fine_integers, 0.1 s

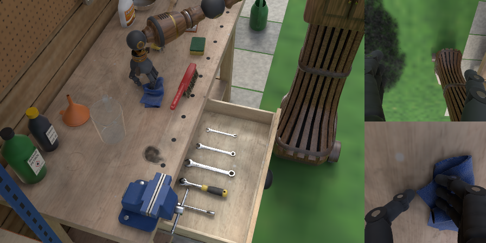R 498 -743 181, 0 2 -100, -14 99 2, 34, tips 0 -26 145, 23 25 147, 0 25 146, -23 24 147. L 435 370 454, 0 0 -100, 0 -100 0, 126, tips 0 76 145, 23 -74 147, 0 -74 147, -23 -74 147. Camera 1517 -176 1350, -58 -23 -78, -32 95 -5
49817,-74289,18142,-2177,31288,315,3382,0,-2630,14510,2303,2457,14690,0,2522,14640,-2303,2443,14701,43547,36960,45376,-31415,7,5,12610,0,7575,14486,2303,-7409,14653,0,-7409,14653,-2303,-7409,14653

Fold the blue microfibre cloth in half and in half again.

49834,-74265,17554,-2175,31294,324,3430,0,-2675,14520,2303,2453,14700,0,2512,14687,-2303,2434,14710,43556,36965,45372,-31416,8,5,12610,0,7575,14485,2303,-7410,14652,0,-7410,14652,-2303,-7410,14652
